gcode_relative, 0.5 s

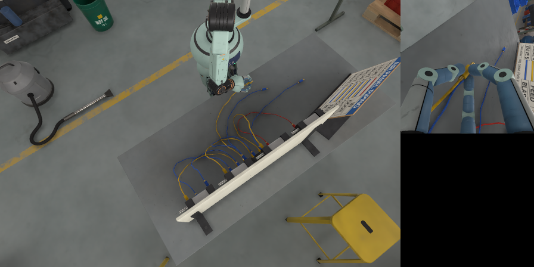R 298 -34 916, 3 81 -58, 88 25 40, 10, tips 0 -13 145, 9 5 145, -12 10 146. Base. Camera 835 -601 2083, -35 14 -93, 55 83 -8

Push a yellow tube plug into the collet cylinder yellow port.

G91 G1 X25.3 Y13.9 Z4.6 A0.0 B0.0 C1.2 S5.6
M100 (index) -0.8 -1.0 -1.0
